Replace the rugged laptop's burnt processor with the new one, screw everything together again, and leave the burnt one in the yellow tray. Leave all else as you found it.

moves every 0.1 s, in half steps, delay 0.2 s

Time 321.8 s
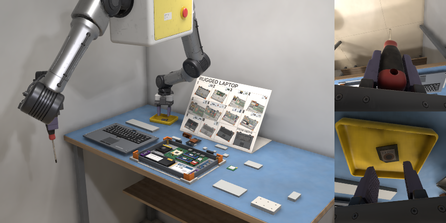C520 R496698774497599487599501483042e536615719 L392650615500600500455500589031e412598536

R549432420498448500500
R550438411498444500500
R555454403498442500500
R558474396498442500500
R561490392498444498500
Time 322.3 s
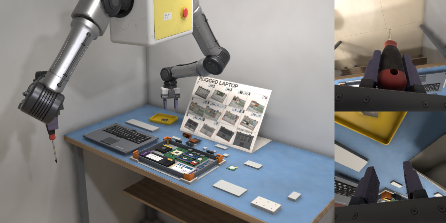C520 R506683756503599487597501523042e560608709 L392650615500600500455500589031e412598536

R563498390500444498500
R563500390500444500500
R563500390498442500500
R561500390498442500500
R561502390500444500500
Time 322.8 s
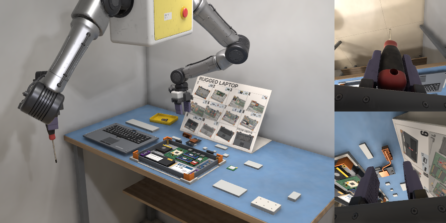C520 R522679728510599490572500569042e581593699 L392650615500600500455500589031e412598536

R561502390500444500500
R561500390498444498500
R561500392498444498500
R561500392500446500500
R563500390500444500500
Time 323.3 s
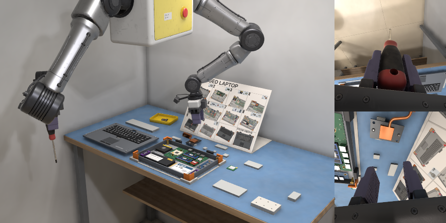C520 R539679699514599496527500596042e592578692 L392650615500600500455500589031e412598536

R561502390500444500500e513472476
R560508394500444500500e507486489
R556518399500444500500e497508506
R553538403498444498500e481540524
R548558414500446498500e463568529
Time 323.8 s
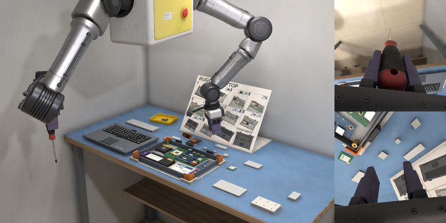C520 R555680670514599504475500597042e596570685 L392650615500600500455500589031e412598536

R543572424500446500500e454574506
R540572431500450500500e457564475
R530556446500462498500
R518538466500476498500
R508520487
